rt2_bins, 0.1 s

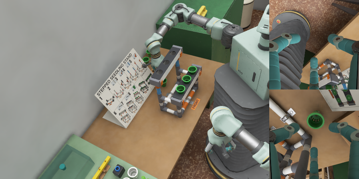R 395 -419 123, -7 9 -99, -53 -85 -4, 65, tips 0 -41 146, 35 20 147, -35 20 146. L 415 237 271, -1 -6 -100, 98 20 -2, 62, tips 0 39 146, 34 -19 146, -34 -20 146. Base. Camera 747 670 1329, -9 -65 -75, -91 36 -20

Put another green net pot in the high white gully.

0 128 128 122 128 128 128 138 128 128 128 128 128 128 128 128 128 128 128 128 128 128 128 145 128 128 128 128 128 128 128 128 128 128 128 128
